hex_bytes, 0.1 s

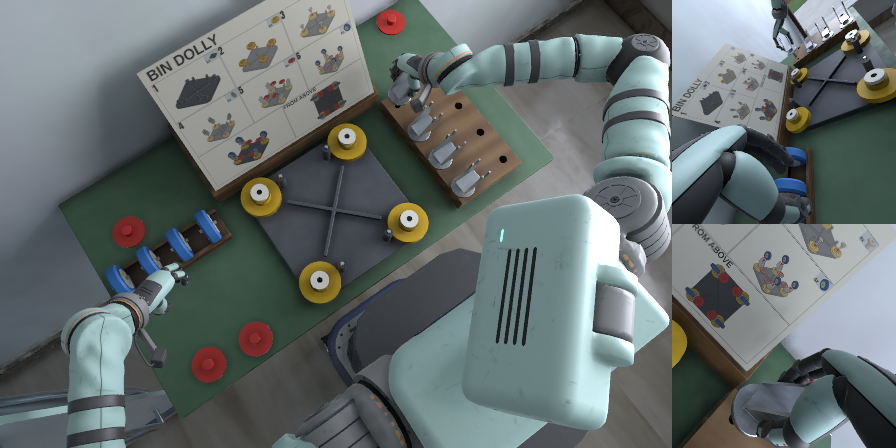R 150 970 575, 0 100 1, -57 -1 82, 31, tips 13 17 104, 20 60 105, 6 60 105. L -284 899 119, 1 100 0, -35 0 -94, 36, tips 13 -15 104, 20 -64 105, 6 -64 105. Base. Camera 1089, 0 96 26, 100 0 0

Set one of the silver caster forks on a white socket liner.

8927F97B1800800800CCC8008008008008008008008008008008008008008008008DA800800800800800800800800800800800800
